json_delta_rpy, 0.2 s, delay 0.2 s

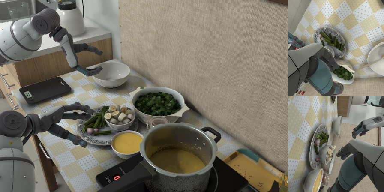R 559 395 138, 87 21 -44, -20 98 7, 119, tips 21 -14 152, 30 130 154, 6 130 155. L 518 713 235, 83 45 -34, -2 63 78, 47, tips 21 -24 153, 30 -92 154, 6 -92 154. Camera 871 -304 768, -12 82 -56, 99 15 0

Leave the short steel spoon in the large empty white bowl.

{"done": true}
